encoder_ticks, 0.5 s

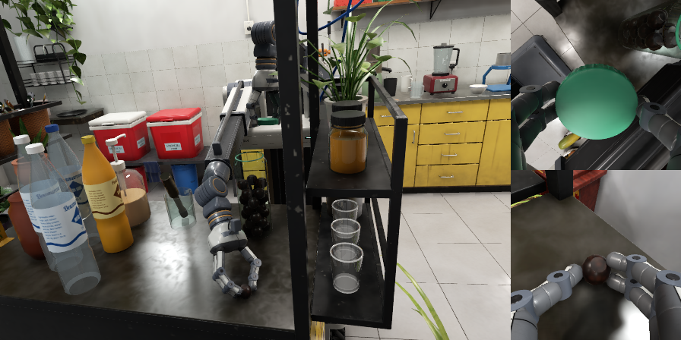R joints -2 79 261 39 -37 23, 885 -54 904, 68 40 -61, 62 -75 21, 22, tips 0 -21 145, 12 18 146, -12 18 146. L joints -25 117 66 0 -109 166, 472 -30 1172, 12 -7 -99, 76 -63 14, 68, tips 0 44 145, 12 -41 147, -12 -41 147. Torso joints 681. Camera 1443 102 1404, -91 -17 -37, -14 99 -9
2029,2941,261,2495,1632,2311,22,0,-21,145,12,18,146,-12,18,146,1761,3384,66,2053,803,3934,68,0,44,145,12,-41,147,-12,-41,147,681

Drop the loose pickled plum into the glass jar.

2042,3001,238,2448,1553,2377,7,0,-19,144,12,16,146,-12,16,146,1761,3384,66,2053,803,3934,53,0,12,138,12,-14,142,-12,-14,142,681
